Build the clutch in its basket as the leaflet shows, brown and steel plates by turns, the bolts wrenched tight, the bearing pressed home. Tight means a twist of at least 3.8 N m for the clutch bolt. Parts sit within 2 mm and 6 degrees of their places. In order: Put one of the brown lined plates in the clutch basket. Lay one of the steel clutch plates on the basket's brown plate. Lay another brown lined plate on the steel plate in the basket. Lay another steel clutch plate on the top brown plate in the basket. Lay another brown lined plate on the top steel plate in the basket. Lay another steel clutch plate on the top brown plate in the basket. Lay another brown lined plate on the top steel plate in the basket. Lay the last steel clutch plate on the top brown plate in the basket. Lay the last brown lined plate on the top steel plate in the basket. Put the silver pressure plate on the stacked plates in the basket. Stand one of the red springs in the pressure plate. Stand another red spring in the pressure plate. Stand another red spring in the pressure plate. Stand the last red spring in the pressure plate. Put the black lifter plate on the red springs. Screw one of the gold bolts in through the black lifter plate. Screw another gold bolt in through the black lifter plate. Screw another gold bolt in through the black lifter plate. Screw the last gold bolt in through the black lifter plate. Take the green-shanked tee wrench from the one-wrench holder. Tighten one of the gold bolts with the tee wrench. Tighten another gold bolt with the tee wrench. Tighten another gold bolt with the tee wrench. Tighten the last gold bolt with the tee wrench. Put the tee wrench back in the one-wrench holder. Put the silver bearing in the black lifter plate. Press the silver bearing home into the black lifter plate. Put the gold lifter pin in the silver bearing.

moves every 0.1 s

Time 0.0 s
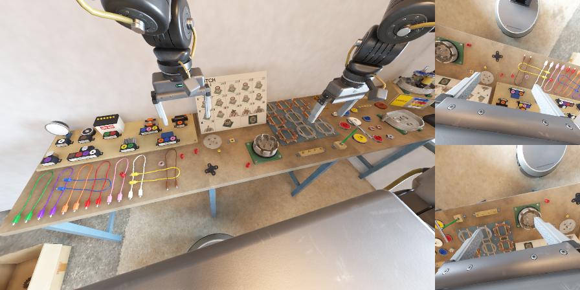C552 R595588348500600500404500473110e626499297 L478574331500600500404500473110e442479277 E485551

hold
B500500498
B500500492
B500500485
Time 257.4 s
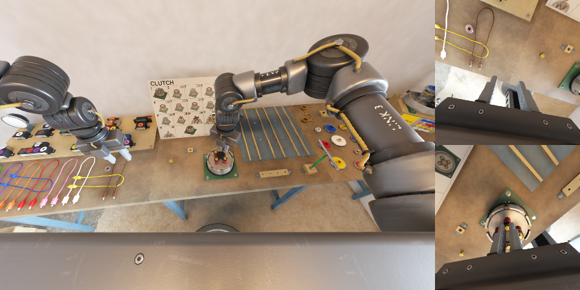C554 R507637339500600500581500442009e562544331 L414617316500600500597500522043e362528292 E500554

R500501500500561500500e499498500
R500501500500560500500e500499500
R500501500500560500500e500499500
R500501500500561500500e500500500
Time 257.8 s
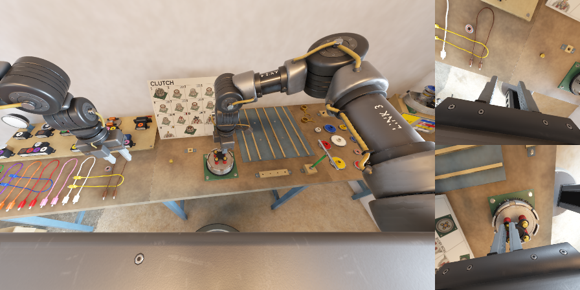C554 R507637339500600500505500400009e562543332 L414617316500600500597500522043e362528292 E500554

R500501500500561500500e500502500
R500501500500560500500e500500500
R500501500500561500500
R500501500500553500510e503507501
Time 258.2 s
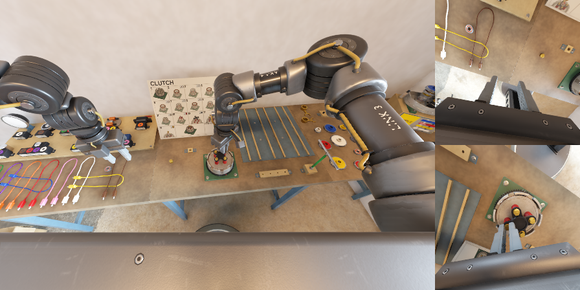C554 R507637339500600500426500433009e562543332 L414617316500600500597500522043e362528292 E500554

R500501500500511500500
R500501500500466500500
R500500500500444500500e497489499
R500500500500439500500
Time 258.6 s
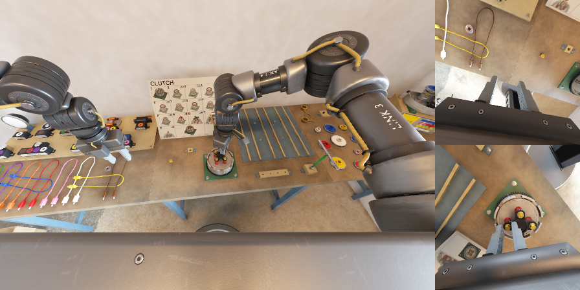C554 R507638339500600500465500406019e561542331 L414617316500600500597500522043e362528292 E500554

R500500500500439500500e495486498
R500500500500440500500
R501500500500440500500e493485497
R501500500500440500500
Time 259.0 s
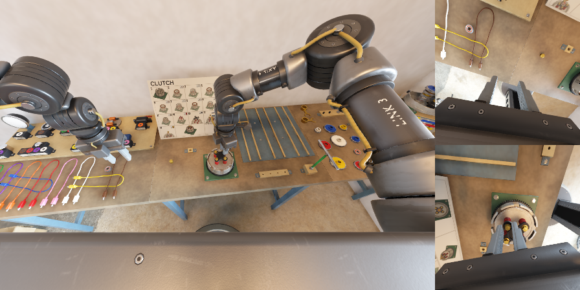C554 R507638339500600500551500414019e559536330 L414617316500600500597500522043e362528292 E500554

R501500500500439500500
R500500499500439500500e492485496
R500500500500440500500
R500499500500440500500
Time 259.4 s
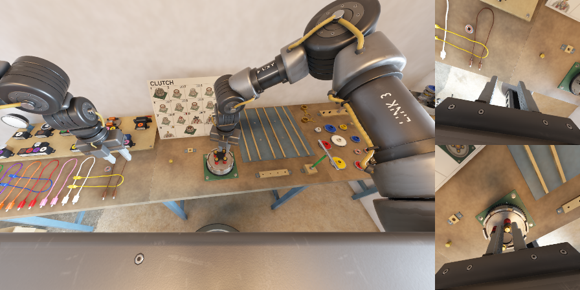C555 R508637339500600501599500486019e555530328 L414617316500600500597500522043e362528292 E500554

R499499497500440500500
R499500495499440500500e497497499
R500500499500440500500e502503501
R500500501500439500500
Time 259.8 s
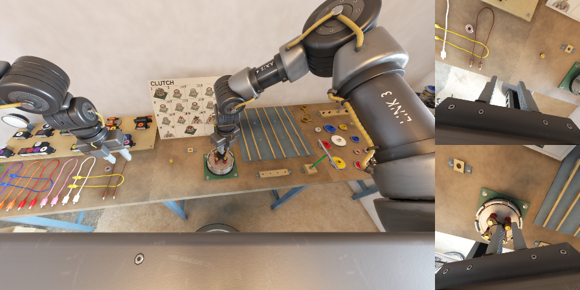C554 R507637339500600500573500569019e554528328 L414617316500600500597500522043e362528292 E500554

R501500501500439500500e501500500
R500500500500439500500
R500500499500441500500e502503501
R500500499500440500500
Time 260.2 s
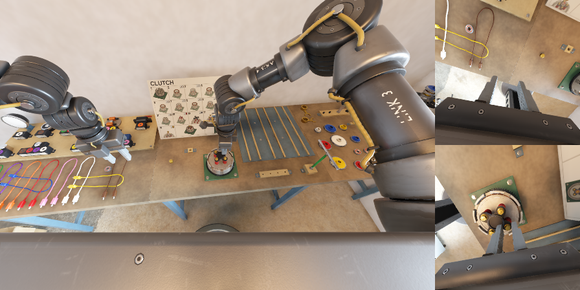C554 R507637339500600500492500600019e554528328 L414617316500600500597500522043e362528292 E500554

R500500500500440500500e502502501
R500500501500440500500
R500500500500440500500e500500500
R501500500500443500500
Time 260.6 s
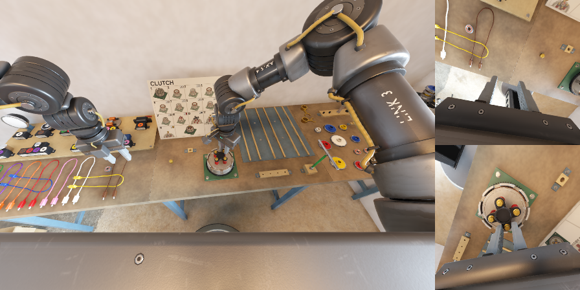C554 R507637339500600500417500556019e554528328 L414617316500600500597500522043e362528292 E500554

R501500499500463500500
hold
hold
hold
